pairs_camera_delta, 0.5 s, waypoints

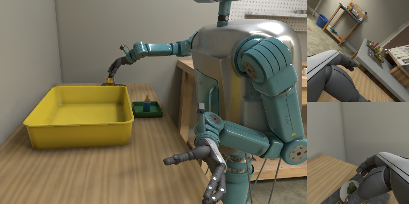R -236 -165 1327, -64 77 5, -32 -33 89, 84, tips 15 -4 124, 21 93 125, 4 96 125. L 71 161 500, -79 29 -54, -61 -43 66, 96, tips 15 12 123, 21 -106 124, 4 -106 125. Base. Camera 390, 4 -94 -33

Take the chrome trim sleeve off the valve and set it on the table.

R: position x=-6 y=+27 z=+7 rotation rx=-0.4 ry=+0.1 rz=-0.3 grip=-6 thumb thumb_x=+0 thumb_y=+4 thumb_z=+1 index index_x=+0 index_y=-3 index_z=+0 middle middle_x=+0 middle_y=-4 middle_z=+0 | L: position x=+0 y=+0 z=+0 rotation rx=+0.0 ry=+0.0 rz=+0.1 | base forward=+0 left=+0 turn_left=+0.0
